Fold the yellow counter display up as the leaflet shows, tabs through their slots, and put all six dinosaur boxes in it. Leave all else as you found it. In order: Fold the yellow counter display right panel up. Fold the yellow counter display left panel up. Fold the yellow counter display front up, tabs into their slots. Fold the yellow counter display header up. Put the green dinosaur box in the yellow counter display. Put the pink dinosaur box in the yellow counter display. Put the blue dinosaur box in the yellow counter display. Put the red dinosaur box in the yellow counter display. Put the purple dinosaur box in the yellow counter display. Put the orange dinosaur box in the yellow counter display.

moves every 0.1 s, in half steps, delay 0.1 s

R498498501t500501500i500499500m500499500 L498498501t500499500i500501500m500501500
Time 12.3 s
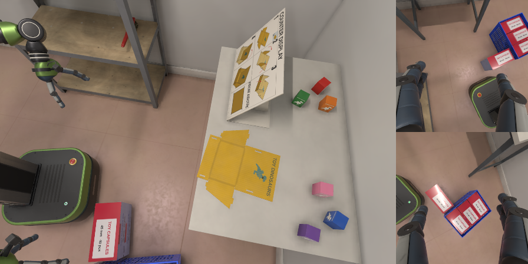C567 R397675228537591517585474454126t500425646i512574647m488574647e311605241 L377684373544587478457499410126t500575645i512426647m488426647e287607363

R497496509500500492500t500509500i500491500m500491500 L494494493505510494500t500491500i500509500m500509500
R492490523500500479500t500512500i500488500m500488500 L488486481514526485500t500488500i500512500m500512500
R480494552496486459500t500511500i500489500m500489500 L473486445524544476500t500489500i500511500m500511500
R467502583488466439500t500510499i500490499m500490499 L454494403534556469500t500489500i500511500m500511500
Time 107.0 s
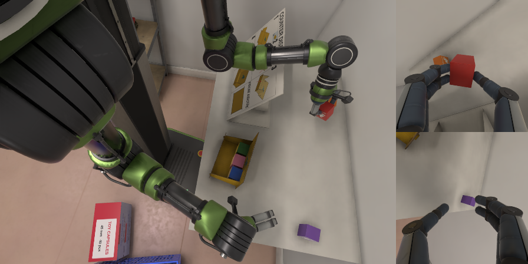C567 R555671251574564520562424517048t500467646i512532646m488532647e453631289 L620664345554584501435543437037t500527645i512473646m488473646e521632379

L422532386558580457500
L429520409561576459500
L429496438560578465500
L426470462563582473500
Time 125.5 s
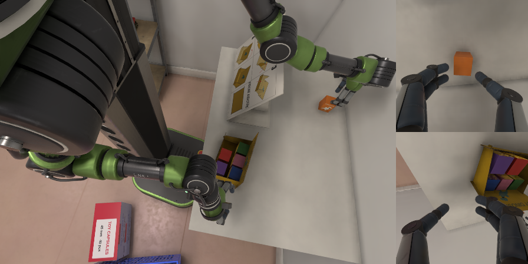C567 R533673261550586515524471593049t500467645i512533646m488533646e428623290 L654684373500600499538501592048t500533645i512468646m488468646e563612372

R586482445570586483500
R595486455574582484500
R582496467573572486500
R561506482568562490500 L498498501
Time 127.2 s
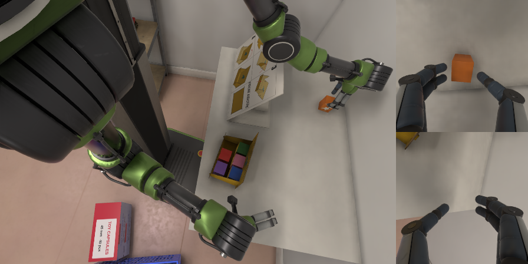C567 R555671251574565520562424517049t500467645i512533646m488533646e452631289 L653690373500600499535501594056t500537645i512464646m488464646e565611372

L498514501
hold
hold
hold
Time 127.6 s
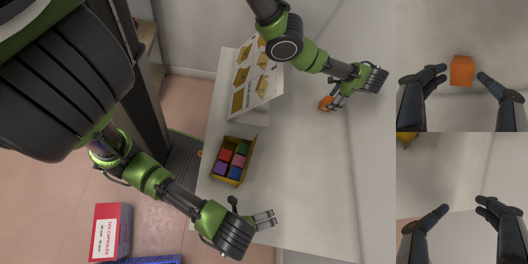C567 R555671251574565520562424517049t500467645i512533646m488533646e452631289 L653693373500600499535501594056t500537645i512464646m488464646e566610372

Lt500496500i500504500m500504500
Lt500492500i500507500m500507500
Lt500496500i500503500m500503500
Lt500498500i500502500m500502500
Lt500496500i500504500m500504500
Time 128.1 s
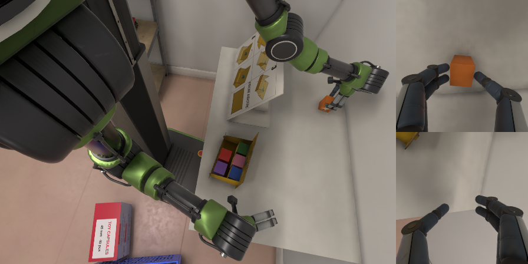C567 R555671251574565520562424517049t500467645i512533646m488533646e452631289 L653693373500600499535501594046t500532645i512468646m488469646e566610372

hold
Lt500496500i500504500m500504500
Lt500499500i500501500m500500501
Lt500496499i500503499m500503499
Lt500492498i500506499m500506499
Lt500490497i500507498m500508498
L498490499i500507499
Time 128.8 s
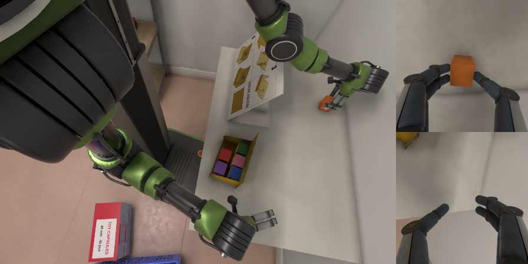C567 R555671251574565520562424517049t500467645i512533646m488533646e452631289 L653693373500600499535501594039t500528645i512472646m488472646e566610372

L498480499t500490497i500509498m500508498
L496458499t500491498
L492434494
L470406469500502500500
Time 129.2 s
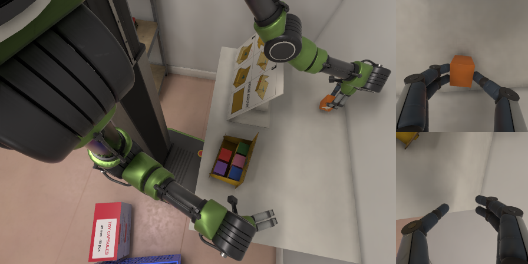C567 R555671251574565520562424517049t500467645i512533646m488533646e452631289 L653690373500600499535501594037t500526644i512472646m488472646e565611372

L447388441500506500500
R498498499 L419392420500518500500
L406404411500530500500
L393418409500542500500
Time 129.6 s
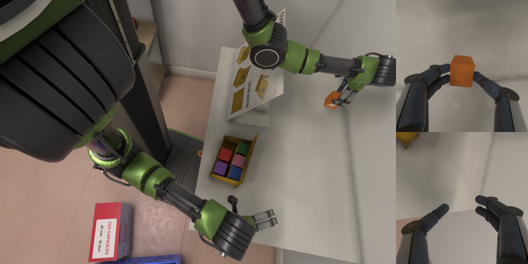C567 R555671251574565520562424517049t500467645i512533646m488533646e452631289 L646673365501600499538500592037t500527645i512473646m488473646e555618370

L387426411499550498500
L380434415499556498500
L377440418499558498500
L372444422500560500500
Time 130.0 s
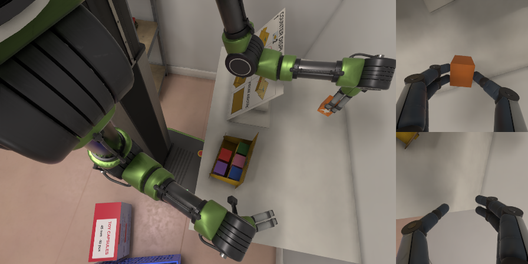C567 R555671251574565520562424517049t500467645i512533646m488533646e453631289 L628660350502600499562499578037t500527645i512473646m488473646e539626369

L367448425500562500500
L362454431500564500500
L358460436501566498500
L355464441501566498500
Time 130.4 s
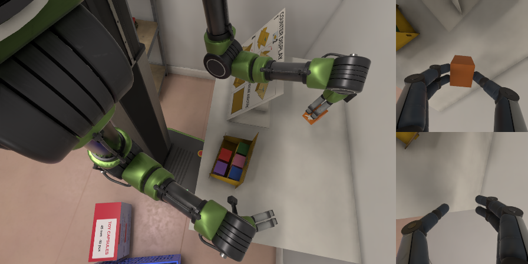C567 R555671251574565520562424517049t500467645i512533646m488533646e453631289 L603650335503600499588498547037t500527645i512473646m488473646e519631373

L351470449501566498500
L349476456501566498500
L344486461501566498500
L342500468502566499500
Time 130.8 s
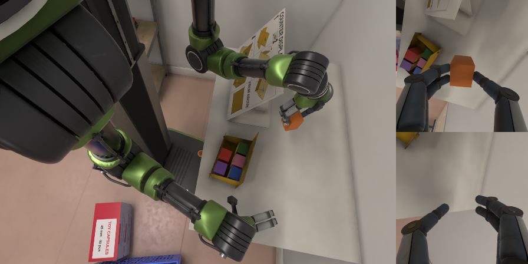C567 R555671251574565520562424517049t500467645i512533646m488533646e453631289 L581645327505600499599495515037t500527645i512473646m488473646e509633379

L342514475502562499500
L347542484500556500500
L357572491500548500500
L387608499500532500500
